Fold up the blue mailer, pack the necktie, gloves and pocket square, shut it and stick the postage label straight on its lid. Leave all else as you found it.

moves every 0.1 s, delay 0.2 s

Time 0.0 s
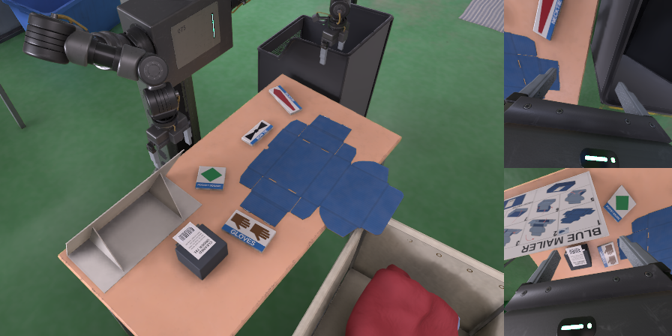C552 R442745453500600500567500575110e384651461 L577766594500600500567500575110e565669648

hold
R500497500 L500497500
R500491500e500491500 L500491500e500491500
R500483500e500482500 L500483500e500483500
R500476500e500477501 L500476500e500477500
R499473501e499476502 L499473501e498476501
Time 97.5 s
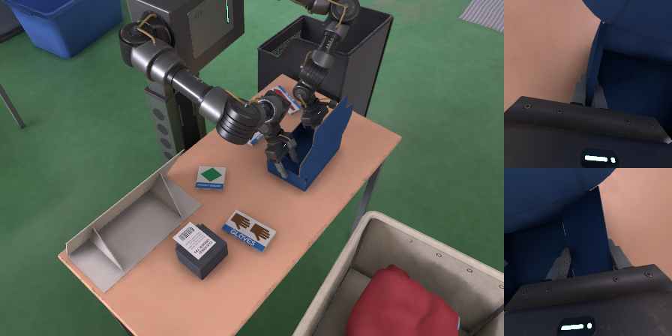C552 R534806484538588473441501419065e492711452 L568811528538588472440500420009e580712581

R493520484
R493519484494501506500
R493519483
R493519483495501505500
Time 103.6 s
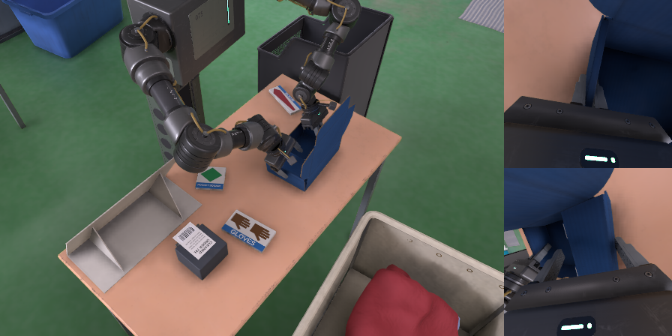C552 R535797485547586521449546427094e465710428 L567813527536589472440499420009e580712581

R500501500
R498499501504500499482
R496496503510499497500
R494497501512499496468
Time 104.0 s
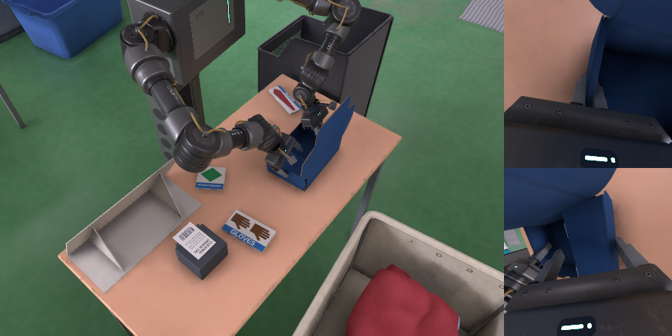C552 R535796485547585523449547428094e464710428 L567813527536589472440499420009e580712581

R493502494509500495500e474508490
R494505492
R497504495502500498500
hold
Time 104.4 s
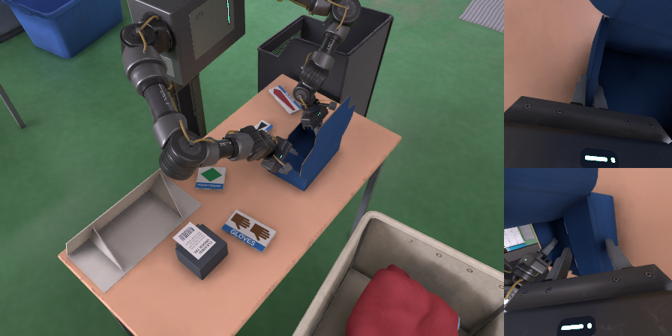C552 R532796483551579533452558434062e454713424 L567813527536589472440500420009e580712581

hold
R501500501500500500494
hold
hold
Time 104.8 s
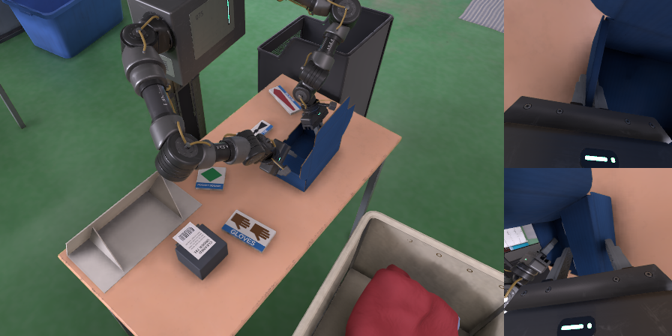C552 R532797483552579533453559434062e453714424 L567813527536589472440500420009e580712581

hold
R501503500496501501500
R502507500490503503500
R503510500485503505496
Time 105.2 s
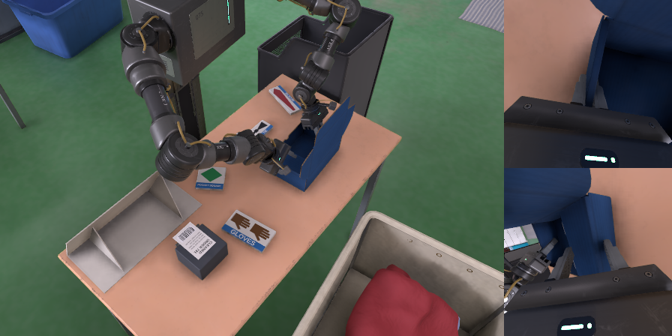C552 R532797483552580532452557434056e454714424 L567813527536589472440500420009e580712581

R503511500482503505500
R503512500481503505495
R502514499481503505500
R502514498481502506495
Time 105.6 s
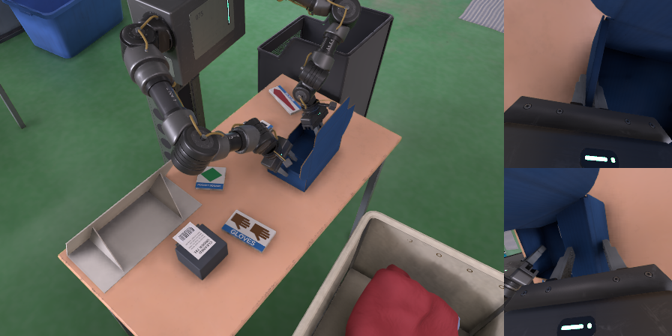C552 R533801483547588510446538425048e467712430 L567813527536589473440500420009e580712581

R501515497481502506500
R501514497482501506493
R501515496482501506500
R501514497483501505492
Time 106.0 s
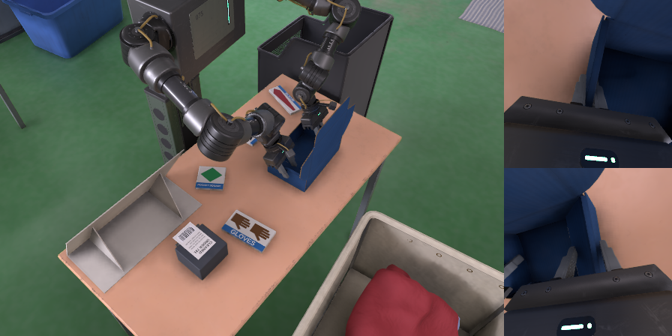C552 R533806482541590488442516420037e479712439 L567813527536589473440500420009e580712581

R500513497485500505500e528506535
R500510498489500505490
R500507498492500505490
R500504500494500503490
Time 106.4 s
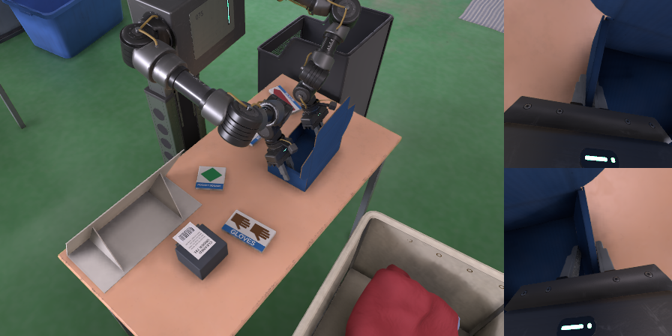C552 R533811480534588468442494419023e492714453 L568813528537589473440501420009e580712581

R499504499497500502490
R499504499499500501490
R499504499
R500504500499500501493
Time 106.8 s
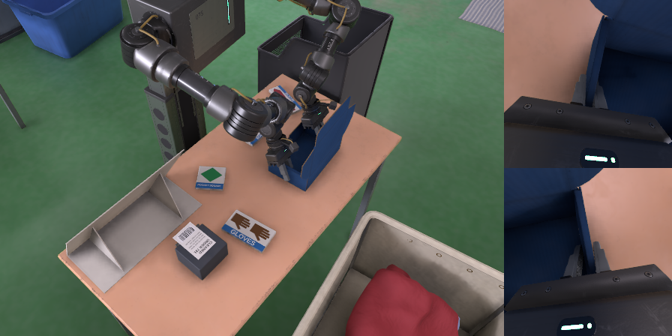C552 R532811479532587463442487420016e495714458 L568813528537589473440501420009e580712581

R500503499499500501493
R500503499500501500493
R499503498501501500500
R499503497500501500494
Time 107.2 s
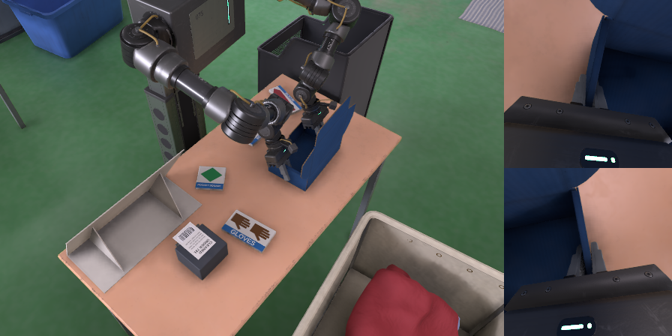C552 R532811479534588466442491419012e494714456 L568813528537589473440501420009e580712581

R499503497501500500495
R499503496501500500495
R498502496501500499500
R498502497501500500500
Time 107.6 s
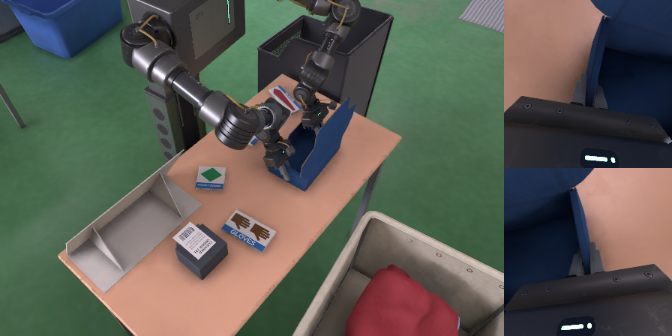C552 R532811479538588472441499419009e489714450 L568813528537589473440500420009e580712581

R499502497
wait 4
R498503497501500500510
R497503497501500500505
R497504497
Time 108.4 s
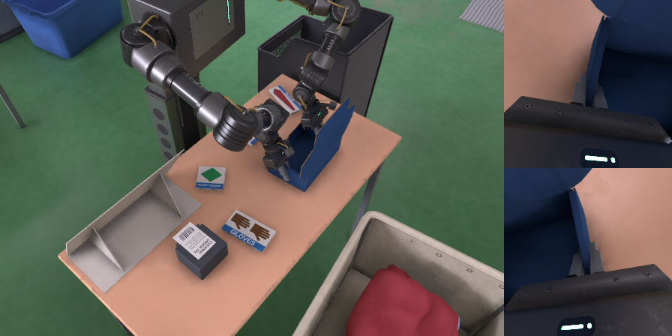C552 R532811479538588472441500419009e489714449 L567813527536589472440500420009e580712581

R498504497
R498507497
R498510497
R498513497
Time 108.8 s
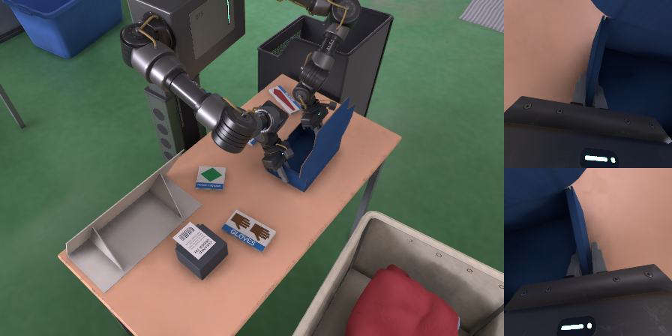C552 R531812478538588473441501419014e488715448 L567813527536589472440500420009e580712581

R498514496
R499515496
R499516496
hold
